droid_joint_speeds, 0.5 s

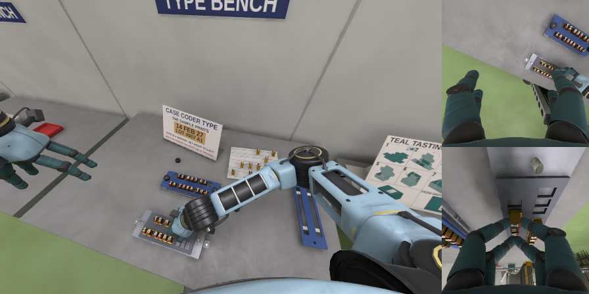R joints 66 16 -103 117 -139 62 136, 299 112 54, 18 45 -88, -91 41 3, 10, tips 19 -13 130, 19 14 130, -19 4 131, -19 -6 131. L joints 122 80 -100 117 -75 106 -51, 382 341 316, 0 0 -100, 0 -100 0, 112, tips 19 66 131, 19 -66 131, -19 -66 131, -19 66 131. Torso joints 781. Base. Camera 131 -11 620, 66 -11 -74, -17 -99 0

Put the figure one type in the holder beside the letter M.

[-0.02, 0.00, -0.01, -0.02, -0.02, -0.02, -0.01, 1.00, 0.000, 0.000, 0.000, 0.000, 0.000, 0.000, 0.000, 0.000, 0.000, 0.000, 0.000, 0.000, 0.00, 0.00, 0.00, 0.00, 0.00, 0.00, 0.00, 0.00, 0.000, 0.000, 0.000, 0.000, 0.000, 0.000, 0.000, 0.000, 0.000, 0.000, 0.000, 0.000, 0.000, 0.000, 0.000, 0.000]
